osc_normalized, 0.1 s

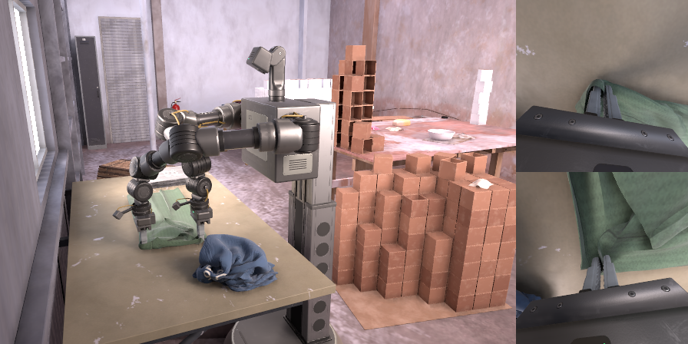R 372 35 816, 0 0 -100, 2 -100 0, 7. L 577 9 816, 1 -1 -100, 2 -100 1, 7. Base. Camera 687 1410 1467, -36 -89 -27, -93 37 0

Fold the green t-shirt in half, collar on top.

[0.000, 0.000, 0.000, 0.000, 0.000, 0.000, 0.87, 0.000, 0.000, 0.000, 0.000, 0.000, 0.000, 0.86, 0.000, 0.000, 0.000]
